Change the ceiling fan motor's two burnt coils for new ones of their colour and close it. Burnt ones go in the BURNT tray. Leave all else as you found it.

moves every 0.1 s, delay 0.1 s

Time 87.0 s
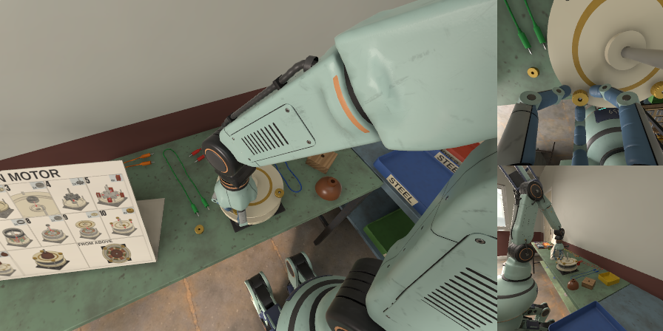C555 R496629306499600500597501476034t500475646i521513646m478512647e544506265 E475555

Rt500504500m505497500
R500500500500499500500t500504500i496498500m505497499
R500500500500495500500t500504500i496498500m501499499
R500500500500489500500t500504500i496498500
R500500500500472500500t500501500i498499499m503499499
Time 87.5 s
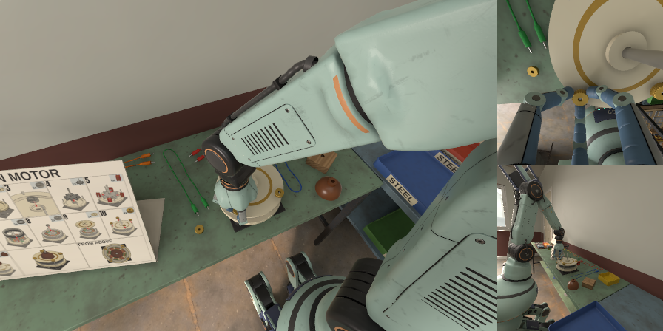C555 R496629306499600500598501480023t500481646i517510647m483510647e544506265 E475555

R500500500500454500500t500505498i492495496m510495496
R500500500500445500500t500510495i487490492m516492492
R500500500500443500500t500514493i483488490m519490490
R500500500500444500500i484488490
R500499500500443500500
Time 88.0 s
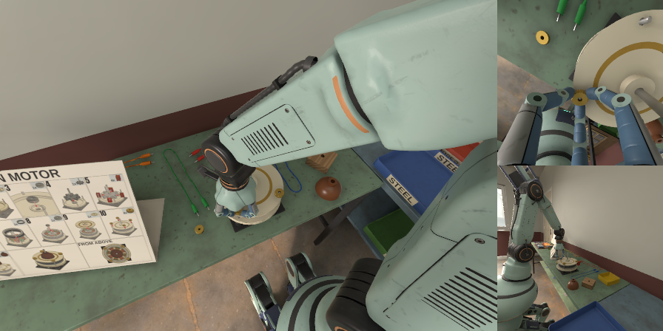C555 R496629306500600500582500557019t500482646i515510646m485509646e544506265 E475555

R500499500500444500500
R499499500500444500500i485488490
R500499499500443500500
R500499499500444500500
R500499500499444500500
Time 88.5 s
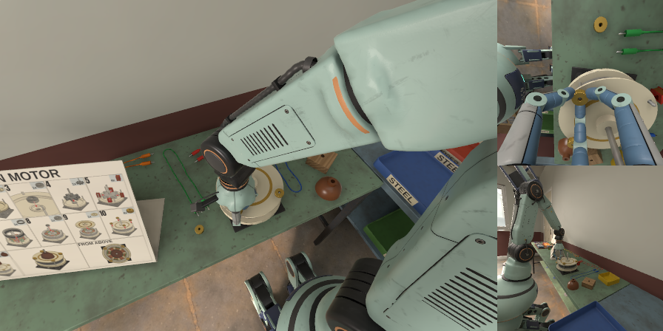C555 R496629306500600501490499599019t500482646i515510646m485509646e544506265 E475555

R500499500499444500500
R500499499500443500500
R500499499500444500500
R500499500500444500500
R500499500500444500500i485487490m516490491
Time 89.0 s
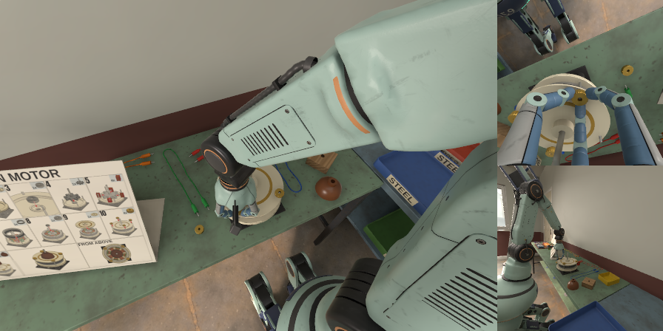C555 R496629306500600500408500539019t500482646i515510646m485509646e544506265 E475555

R500499500500444500500
R500499500500444500500
R501499500500443500500
R501499500500444500500
R500499500500444500500
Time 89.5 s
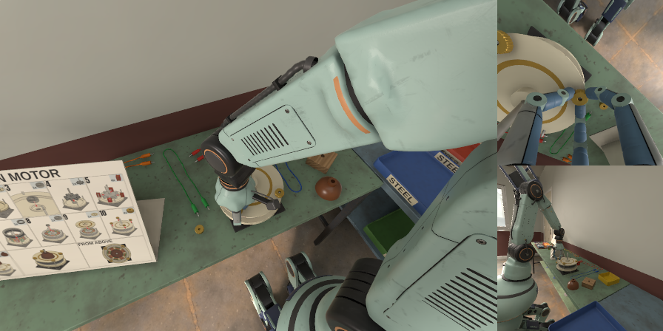C555 R496629306500600501422500438019t500482646i515509646m485509646e545506265 E475555

R500499500500443500500
R500499500500444500500
R500499500500444500500
R500499501500444500500
R500499501500448500500
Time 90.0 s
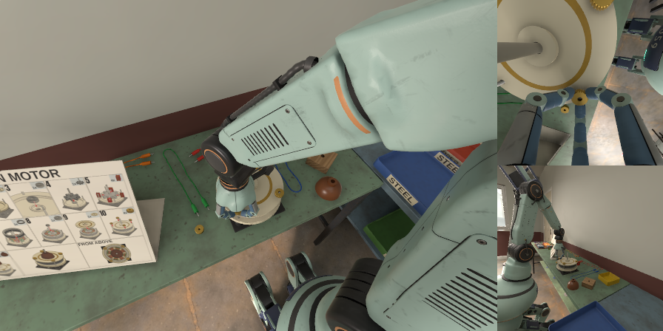C555 R496629306500600500516500401019t500482646i515509646m485509646e544506265 E475555

R500499500500468500500
R500499500500488500500
Rt500514493i486487490m515489491
hold
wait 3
R499499501
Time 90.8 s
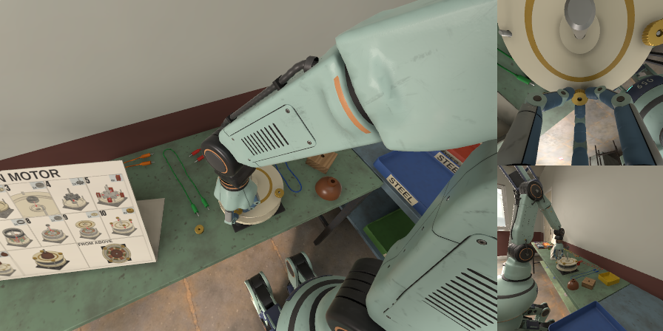C555 R496629306500600500561500421019t500482646i515509646m485508646e544506265 E475555

hold
R500498501
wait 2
R500499501t500511495i489490493m511492494
R499499501500504500500t500504498i496496498m504497498
R499499501500524500500t500499500i501500500m499500500
R500499501500546500500t500497500i503501500m497501500
R500499501501556500500t500495500i504502500m495501500
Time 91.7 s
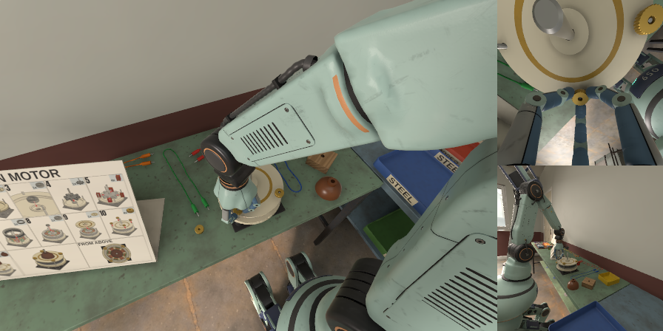C555 R496629306500600500541500409022t500481646i517510647m484510647e544506265 E475555

R500500500500558500500t500494500i504503499m495502499
R500501499500556500500t500496500i503502500m496502500
R500500500500558500500
R500500500500557500500
R500500500500557500500
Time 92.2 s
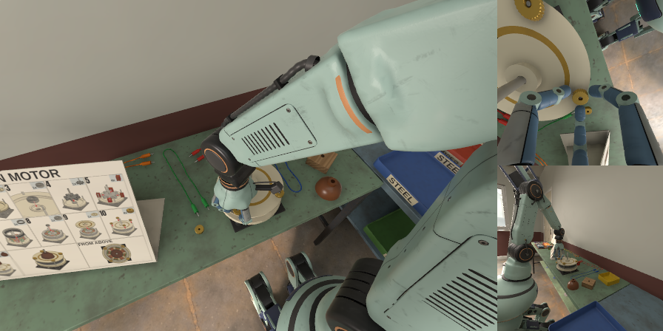C555 R496629306499600501438500422033t500475646i521512646m479512646e545506265 E475555

R500500500500556500500
R500500500500558500500
R500500500499557500500
R500500500499557500500
R500500500500556500500
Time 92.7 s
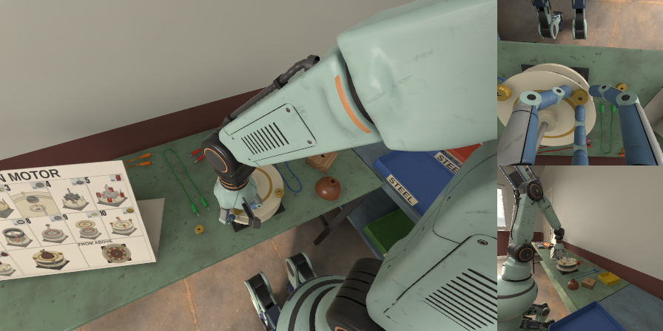C555 R496629306499600500402499518033t500475646i521512646m479512647e545506265 E475555

R500500500500556500500
R500500500500557500500
R500500500500557500500
R500500500500556500500
R501500500500556500500
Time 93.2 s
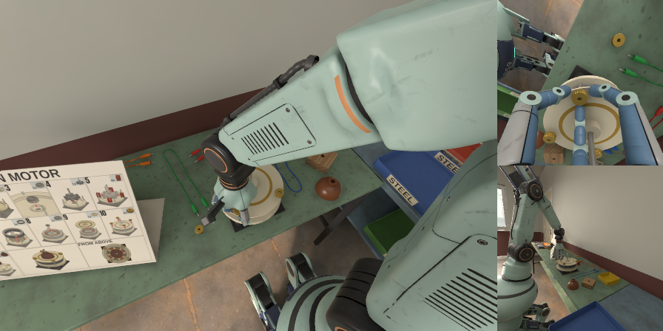C555 R496629306499600500469499595033t500475646i521512646m479512647e545506265 E475555

R500500500500556500500
R500500500500557500500
R500500500500558500500
R500500500500556500500
R500500500500557500500
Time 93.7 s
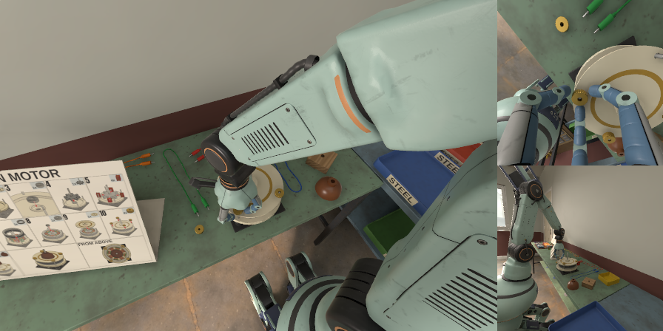C555 R496629306500600500569500572033t500475646i521512646m479512647e545506265 E475555

R500500500500557500500
R500500500500556500500
R500500500500552500500
R500500500500533500500
hold
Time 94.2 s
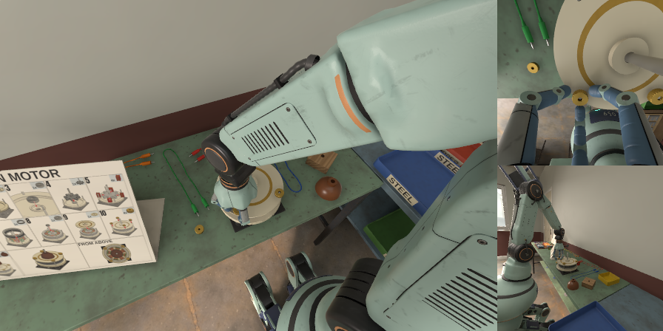C555 R496629306499600500598501480033t500475646i521512646m479512647e545506265 E475555

hold
R500500500500500499500
hold
R500500500500500500500
Rt500504500i496498500m504498500
hold
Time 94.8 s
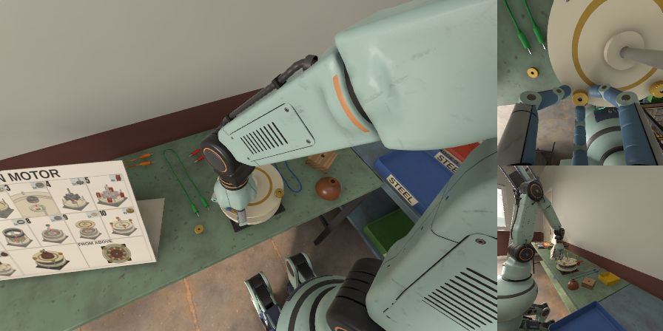C555 R496629306500600500597500476033t500475646i521512646m479512647e544506265 E475555

R500500500500499500500t500504500i496498500m504498500
Rt500504500i496498500m505497500
R500500500500499500500t500504500i496498500
R500500500500496500500t500504500i499500500m502499500
R500500500500489500500t500502499i497498498m504498498
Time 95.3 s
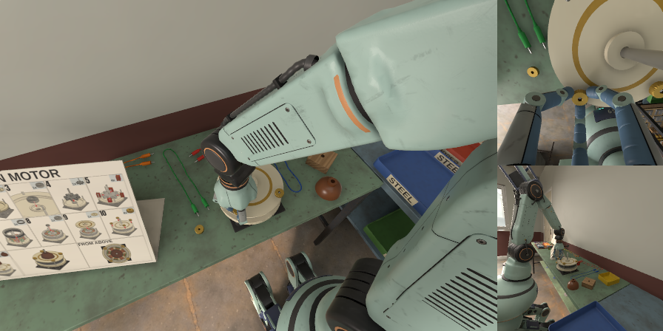C555 R496629306500600500597500477023t500481647i517510647m483510647e544506265 E475555

R500500500500471500500t500507497i490494495m511494495
R500500500500454500500t500512494i484490491m517491490
R500500500500446500500t500513493i482489490m519490489
R500500500500444500500i483489490
R500500500500443500500
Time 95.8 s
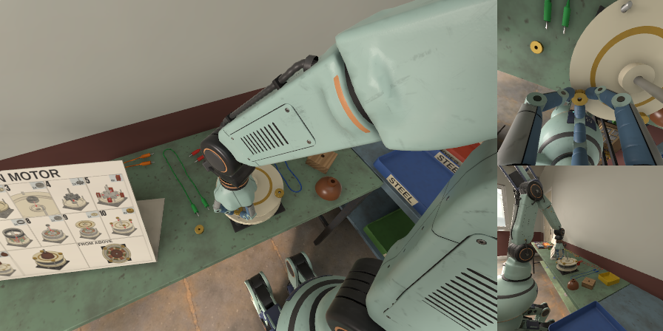C555 R496629306500600500592500538019t500482646i515509646m484508646e544506265 E475555

R500499499499444500500
R500499499499445500500m518491490
R500500500500444501500
R500499500500444501500
R500499500500443500500
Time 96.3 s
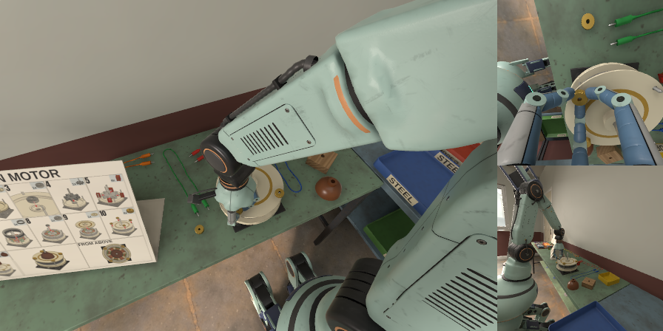C555 R496629306500600500511500599019t500482646i515509646m485509646e545506265 E475555

R500500500500444499500
R500499500500444500500
R500499500500444500500
R501499500500443500500
R500499500500443500500
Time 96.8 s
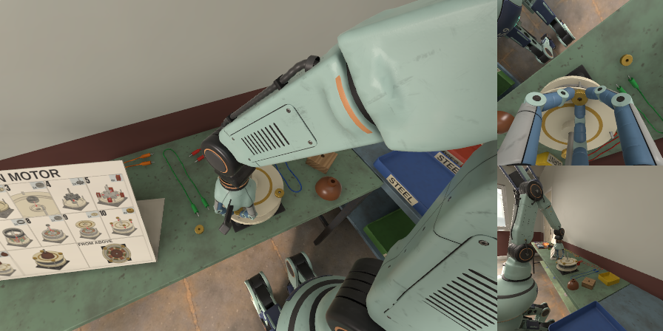C555 R496629306499600501419499558019t500482646i515509646m485509646e545506265 E475555

R500499501500444500500
R500499501500444500500
R500499501500444500500
R500499501500444500500
R500499501500443500500
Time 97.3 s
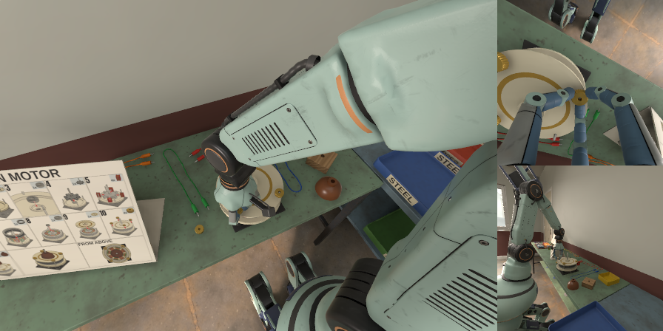C555 R496629306499600500410499457019t500482646i515509646m485509646e545506265 E475555

R500499501500443500500
R500499501500445500500
R500499500501444500500
R499499500501444500500
R499499501500443500500
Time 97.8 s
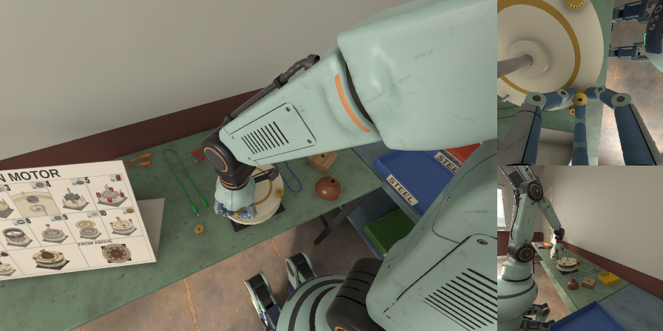C555 R496629306500600500494500400019t500482646i515509646m485509646e545506265 E475555

R499499501500448500500
R499499500500468501500
R500499500500488501500
R500499500500498500500
R499499500i484489490
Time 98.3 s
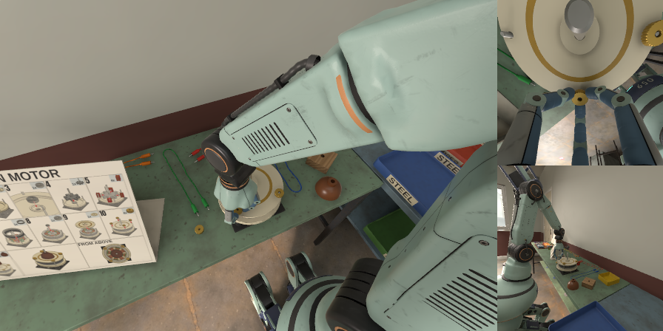C555 R496628306499600500562501421019t500482646i515509646m485509646e545506265 E475555

hold
hold
Rt500506498i491494496m509495496
R499499500500505500500t500501500i499500500m500499500
R500499500500525500500t500498500i502501500m498501500
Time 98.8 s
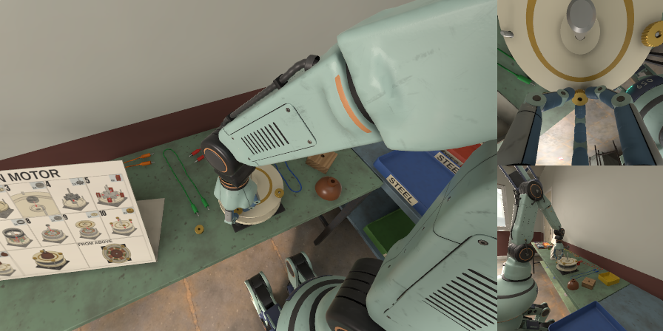C555 R496628306500600500562500421019t500482646i516509646m485509646e545506265 E475555

R500500500500546500500t500496500i503502500m496502500
R500500500500555500500t500496499i503502499
R500500500500557500500
R500500500500557500500t500499500i502502500m497501500
R500500500500557500500t500499501
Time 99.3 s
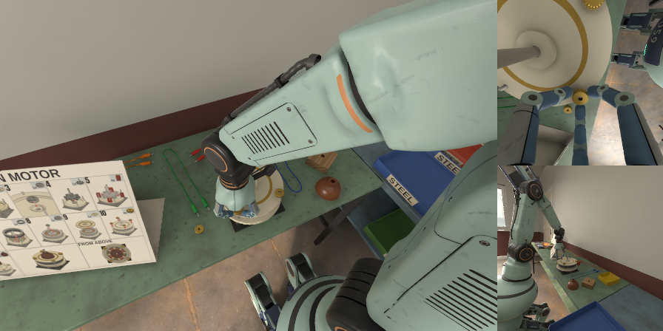C555 R496628306499600500487500401028t500478646i519511646m481511647e545506265 E475555

R500500500500557500500t500499501
R500500500500558499500t500499501
R500500500500557499500t500499500i501500500
R500500500500557500500t500499500
R500500500500556500500
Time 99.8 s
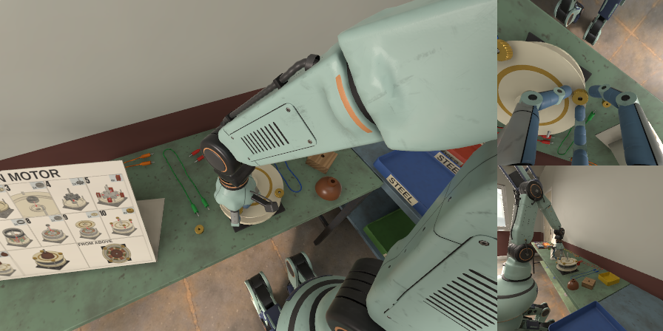C555 R496628306500600500406500465032t500476647i520512646m479512647e545506265 E475555

R500500500500557500500
R500500500500557500500
R500500500500557500500
R500500500500557500500
R500500500500557500500
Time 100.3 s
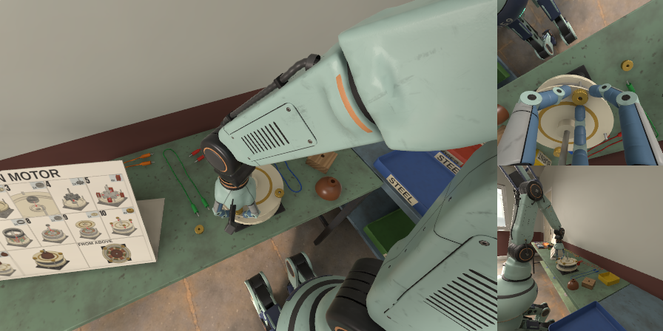C555 R496628306500600500425500566033t500475646i521512646m479512647e545506265 E475555

R500500500500556500500
R500500500500557500500
R500500500500557500500
R500500500500556500500
R500500500500556500500
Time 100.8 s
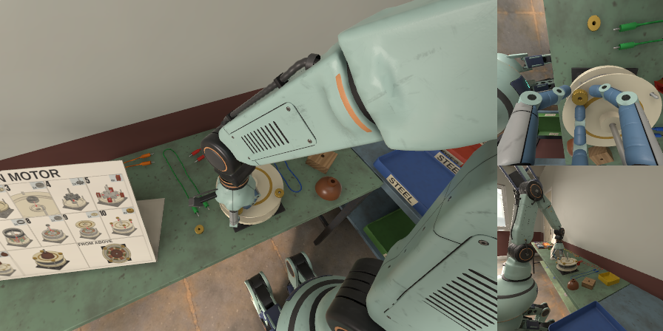C555 R496628306500600500522500597033t500475646i521512646m479512647e545506265 E475555

R500500500500557500500
R500500500500558500500
R500500500500557499500
R500500500500556499500
R500500500501553500500
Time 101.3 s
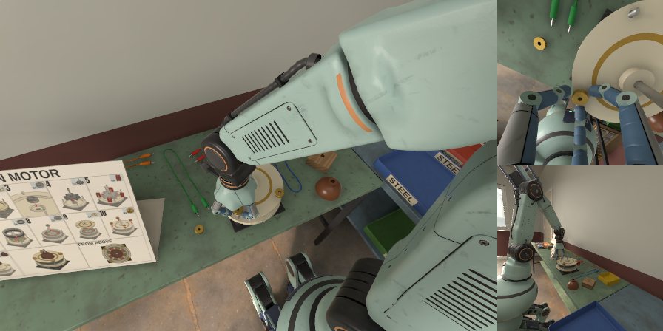C555 R496628306500600500596500527033t500475646i521512646m479512647e545506265 E475555

R500500500501533500500
R500500500500512500500
hold
hold
hold
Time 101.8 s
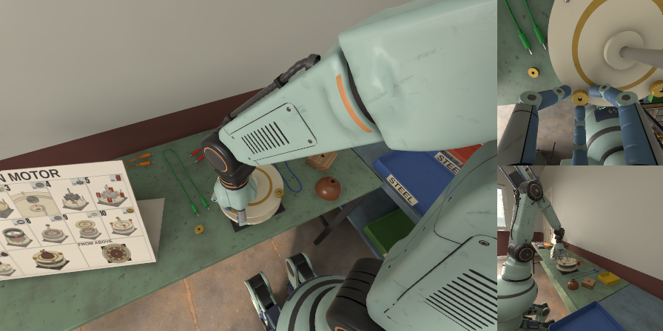C555 R496628306500600500597501476033t500475646i521512646m479512647e545506265 E475555

hold
R500501499
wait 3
Rt500505500i496498500m505498500
hold
R500500500500499500500t500505500i496498500m505497500
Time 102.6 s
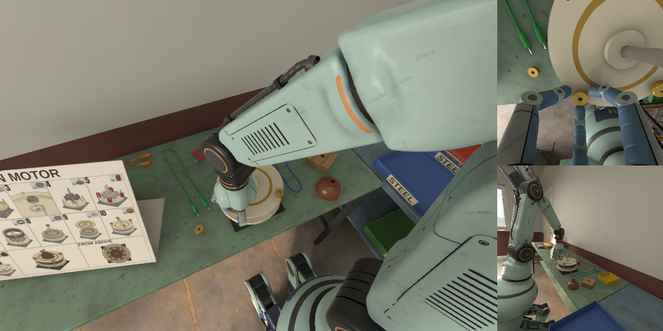C555 R496629306500600500597500476031t500476646i521512646m479512647e545506265 E475555

R500500500500498500500t500505500i496498500m505497500
R500500500500496500500t500505500i498499500m505497500
R500500500500489500500t500501499m502499499
R500500500500471500500t500505497i492495496m508495495
R501500500500454500500t500510494i486491492m515492491
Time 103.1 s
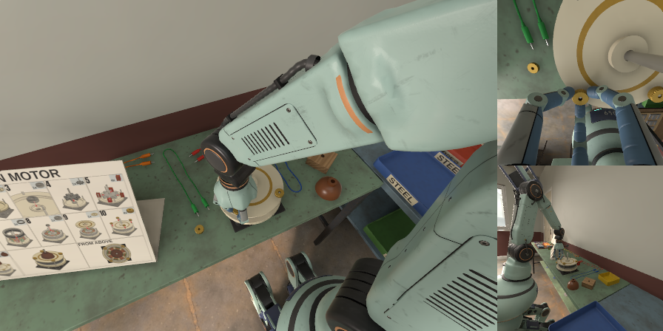C555 R496628306500600500600500491022t500481647i517511647m484509647e545506265 E475555

R500500500500446500500t500514493i482488489m518490489
R500500500500444500500i483489490m518491490
R500499500500444500500m517491490
R500499500500444500500i484489491
R500499500500443500500
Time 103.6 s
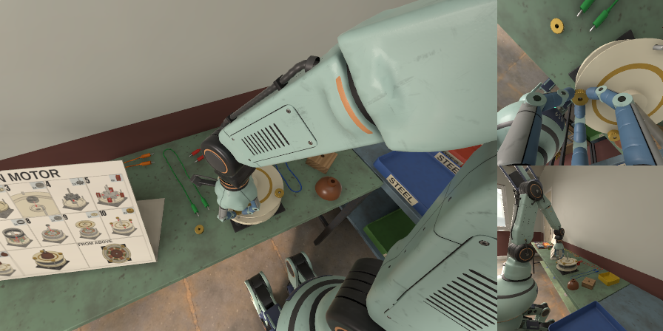C555 R496629306500600501559500581019t500482646i516510646m485508646e545506265 E475555

R500499500499445500500
R500499500499444500500
R500499500500444500500
R500499500500443500500
R500499500500444500500
